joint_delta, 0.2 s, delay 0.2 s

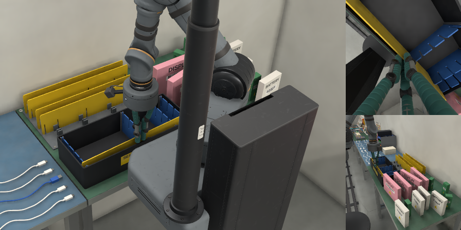R joints 59 -90 33 140 -2 8 119, 356 -4 96, 0 0 -100, 100 0 0, 7. Torso joints 824. Base. Camera -621 689 1187, 59 -49 -64, -60 -80 6

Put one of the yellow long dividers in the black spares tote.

R498503499499491507506510 B500500500
